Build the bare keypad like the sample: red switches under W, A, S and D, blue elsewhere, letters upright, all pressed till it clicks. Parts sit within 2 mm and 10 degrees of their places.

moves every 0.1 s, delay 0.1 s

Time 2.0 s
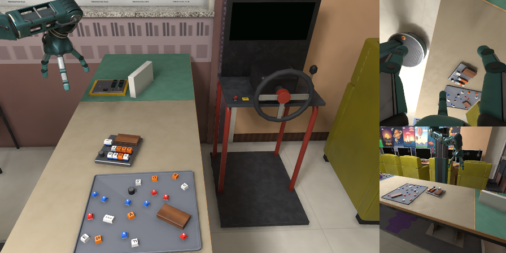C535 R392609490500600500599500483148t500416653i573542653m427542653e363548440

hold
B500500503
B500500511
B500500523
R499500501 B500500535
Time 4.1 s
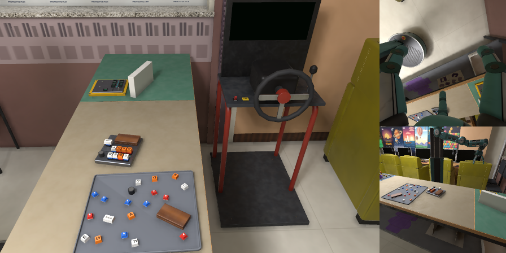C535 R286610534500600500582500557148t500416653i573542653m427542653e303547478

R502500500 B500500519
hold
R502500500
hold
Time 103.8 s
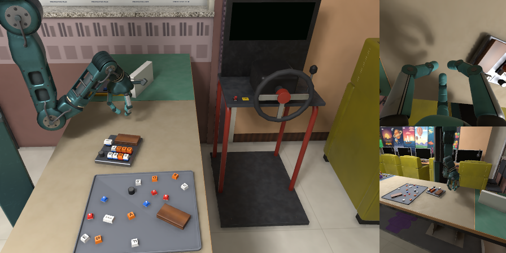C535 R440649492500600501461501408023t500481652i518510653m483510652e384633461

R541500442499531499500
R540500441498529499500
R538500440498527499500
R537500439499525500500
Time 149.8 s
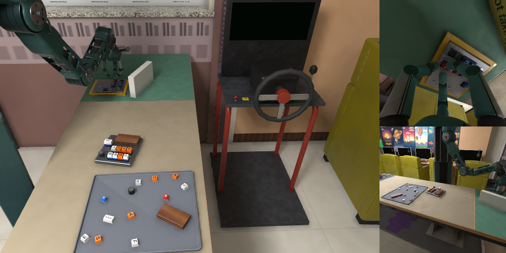C535 R408655590500600500504500400018t500483652i515509653m485509652e395617510

R500500497t500504500i495497500m504498500
R500501494
Rt500504500i495497499m504497500
Rt500505500i494497499m505497500
R500501500i495497500
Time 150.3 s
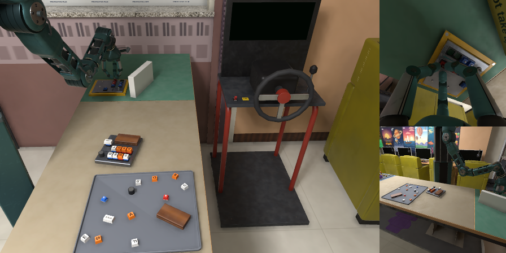C535 R408656588500600500504500400010t500487652i511506653m488507653e395618509

R500502500t500505500m505497500
R500505499t500505500i496498500m505497500
R500508499t500505500
R500509500t500503498i494497497m505497497
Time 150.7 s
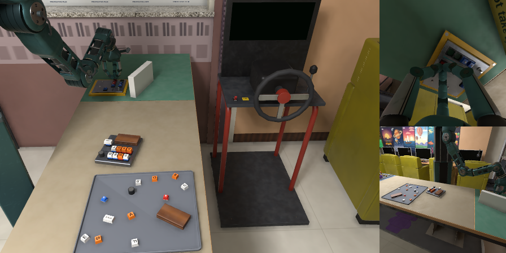C535 R408657588500600500504500400001t500491653i507504654m492504654e395618509

R500510500t500504497i493496496m507496495
R500510500
Rt500504498m507496496
hold
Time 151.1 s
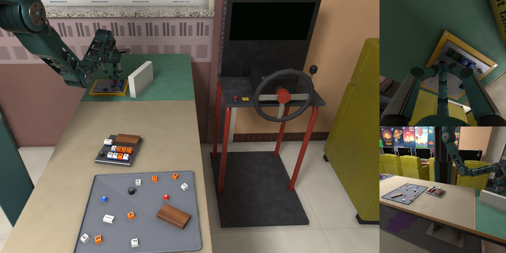C535 R408658588500600501504501400000t500492652i506504653m492505654e395618509

R500508500
R500502500
R500495500
R500491501
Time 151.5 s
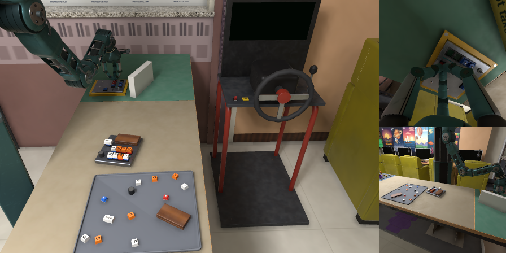C535 R408657588500600500504500400000t500492652i506503653m492504653e395618509

R500489500t500511495i485491491m515491491
R500493499t500511494i484491490m516491490
Rt500512493i483490489m516491489
Rt500512493m517490489
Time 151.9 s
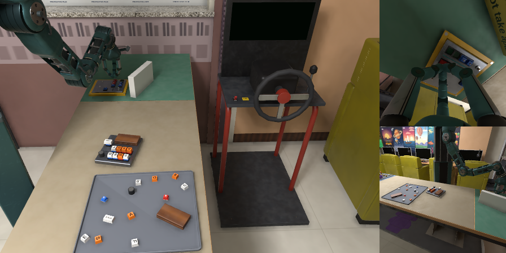C535 R408654588500600500504500400000t500493652i506503653m494504653e395618509

Rt500513493i482489488m518490488
R500499498i482489487
R500494488t500507495i488493491m511493491
R500489474t500495498i502501497m498501497
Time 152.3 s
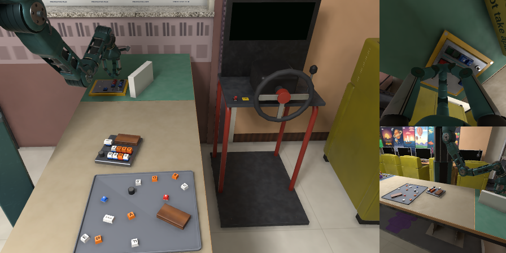C535 R408654588500600500504500400000t500493652i506503653m494504653e395618509

R501488458500501500500t500487500i511507500m489506500
R504491445500503500500t500487501i512507501m489506501
R509496436499504500500
R513499433499506500500t500497501
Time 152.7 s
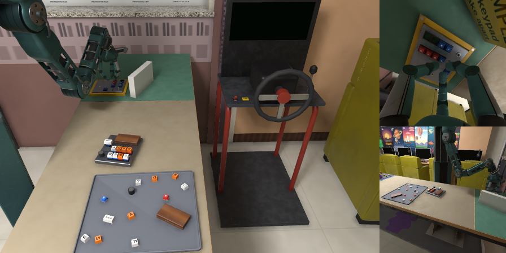C535 R409650570500600501501501400019t500481652i515509652m485509652e394624498

R518500433499508500500
R522501434499510500500
R526501435499513500500t500501500i499500500
R530501437499516500500
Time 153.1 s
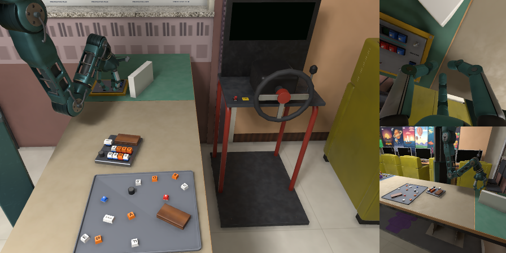C535 R416650543500600501489501401025t500479653i518510653m482510653e392631478

R533500439499518500500
R536501440498521500500
R538501441498523500500
R539501442499525500500
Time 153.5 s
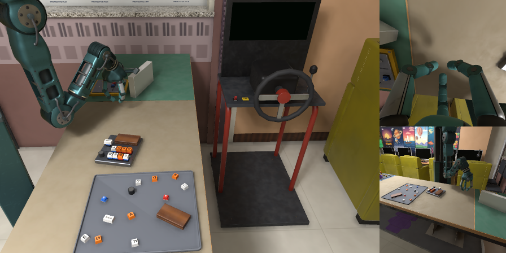C535 R429650518500600501463501407023t500480653i517510653m482510653e387633464

R541500443499526499500
R542500443499527499500
R543500444499527499500
R543501444498526500500
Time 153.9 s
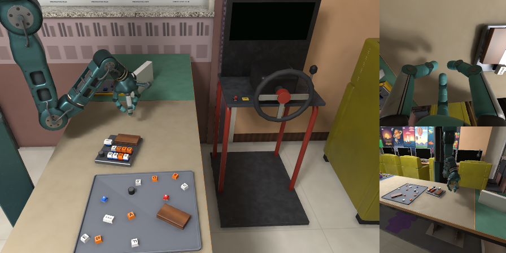C535 R445650494500600502432501426023t500480653i517510653m482510653e384633461

R543501443498524500500
R542500443499523499500
R541500442499522499500
R540500442499520500500
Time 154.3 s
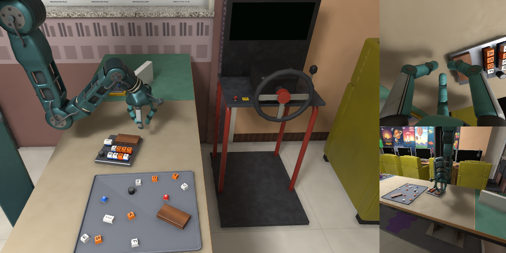C535 R461650471500600502412501453023t500480653i517510653m482510653e392632462

R539500440499518500500
R537500439499517499500
R534500438498516499500
R531500436498516500500
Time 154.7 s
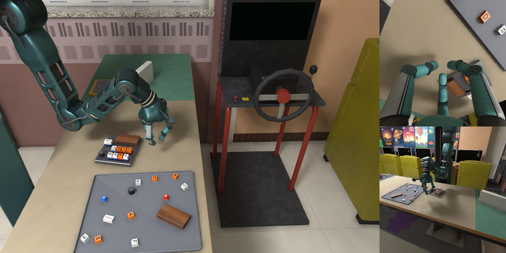C535 R476650447500600502403500476023t500480653i517510653m482510653e405630457

R528500434499515500500
R524500433499514499500
R519502433499513499500
R514505435499513499500
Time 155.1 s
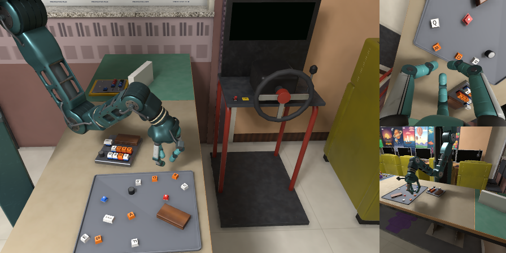C535 R485650421500600501400500496023t500480653i517510653m482510653e416626447

R509507446499511499500
R505509459499508500500
R503511472499505500500
R501513481499503499500
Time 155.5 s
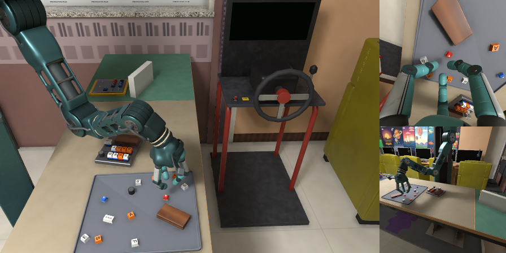C535 R488653401499600501401499510023t500480653i517510653m482510653e421621437

R500512490499502499500
R500509496
R500505499
R500503500
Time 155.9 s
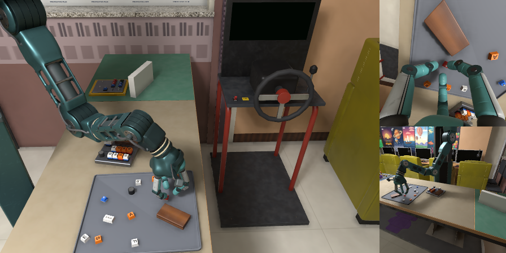C535 R489658397500600500401500513023t500480653i517510653m482510653e420621436

hold
hold
hold
R499502500500499500500t500502499i497499499m503498499
R498503500500498500500t500504499i495497498m505497498
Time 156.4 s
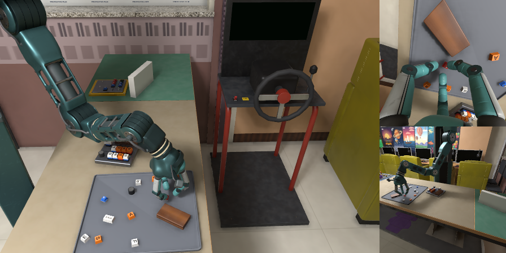C535 R489658397500600500401500513023t500480653i517510653m482510653e420621436

R498506499500498500500t500501499i498499499m502499499
R499508499t500503499i497498498m503498498
R500510500t500500501i500500501m501500500
R500508500t500502499i498499499m503499499
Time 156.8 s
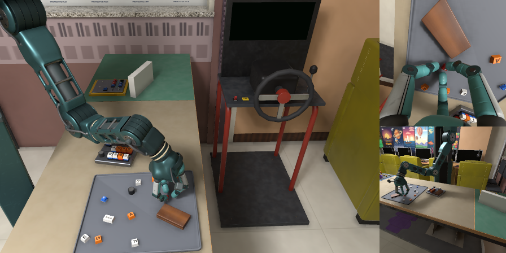C535 R488661397500600500401500510015t500483651i513508651m486508651e419621436

R500506501t500501500
R500503500t500499501i502501501m498501502
R500503500m497502502
Rm496502503
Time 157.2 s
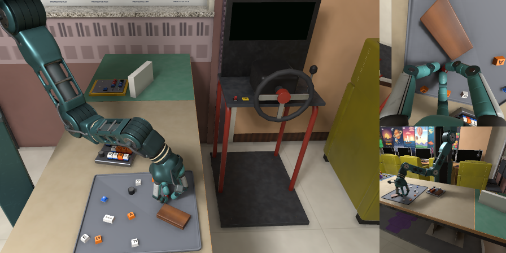C535 R488662397500600500401500510015t500483652i513508651m488507651e419622437

Rm496502503
Rm495503503
hold
Rm495503503
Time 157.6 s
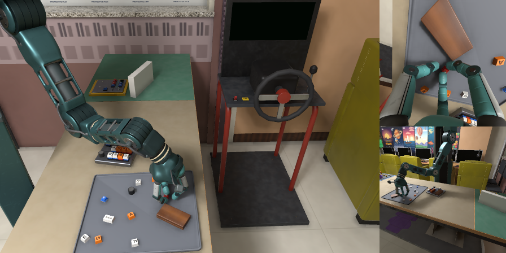C535 R488662397501600500401501510017t500482653i515509652m487508651e419622436

hold
Rt500502499i499500500m502499499
Rt500506500i496498500m506496499
hold
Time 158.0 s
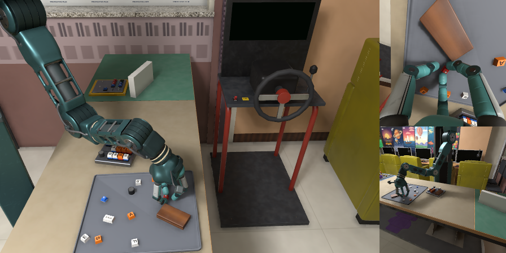C535 R488663397500600500401500510019t500483652i515509652m484509653e419622436

Rt500505500i496498500m503498499
Rt500506500i500500499m500500499
Rt500506500i501500499m500500499
Rt500505500
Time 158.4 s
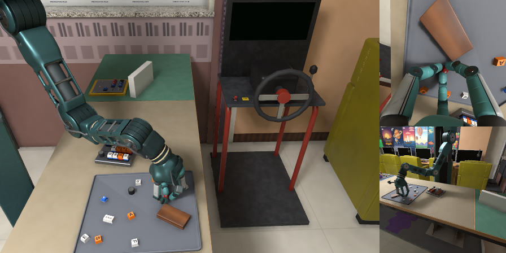C535 R488663397500600500401500510011t500491653i513508653m486508653e419622437

Rt500501498i496498498m505497498
Rt500501498i494496498m506496497
Rt500501498
Rm505497498
hold
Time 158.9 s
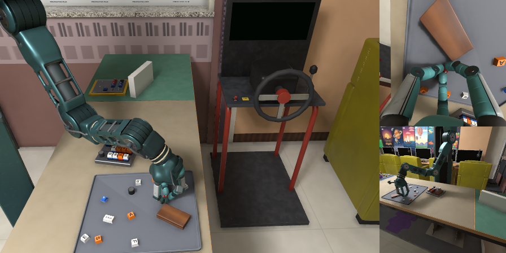C535 R488663397500600500401500510007t500494651i512507652m487507652e419622437

hold
R500498500
R500495500
R501491500
R501488501
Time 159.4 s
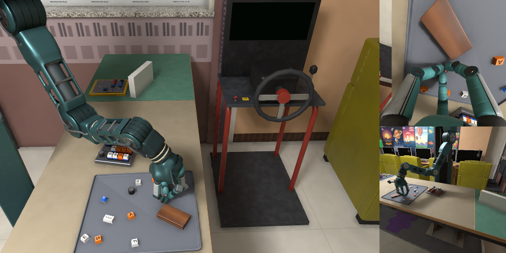C535 R488662397500600500401500510005t500494651i512507652m488507652e419622436

R500480505500499500500
R500473513500497501500
R499468528500494501500
R498469542500492500500
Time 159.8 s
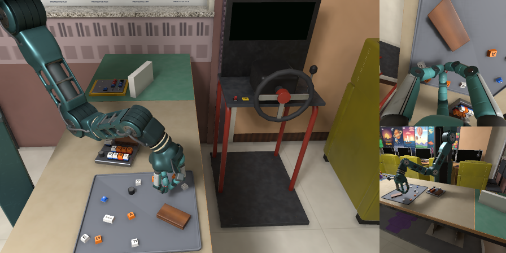C535 R488653400500600500400500508005t500494651i512507652m488507652e420621436

R493475554500490500500
R489481561500488500500
R483489564500487501500t500501500i496497498
R478494564501487501500i495497498m505497498
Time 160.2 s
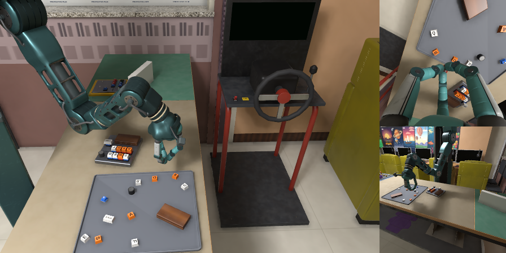C535 R485643422501600499400501493005t500494651i512507652m488507652e420623444

R473498562501487501500t500502500
R469500560501486501500
R466501559501485501500i494497497m505497497
R464501558501484501500t500501499
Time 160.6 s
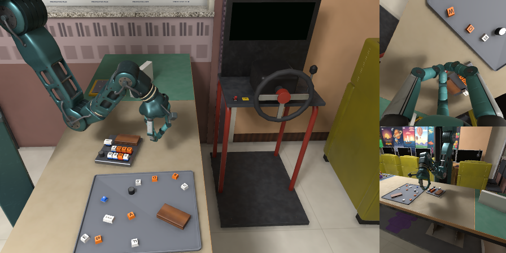C535 R475642447500600499403500474005t500495651i511507652m488507652e411628454

R462501557501483501500
R460501555501482501500
R459501554501480501500
R460500555501478501500
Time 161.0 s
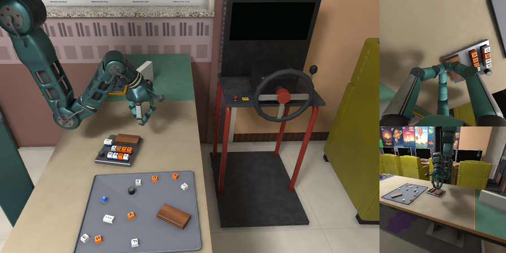C535 R459642470500600499412500452004t500495651i511507652m488507652e399632461

R465500558501475500500
R470501560501474501500
R468501560501474501500
R464501558501474501500
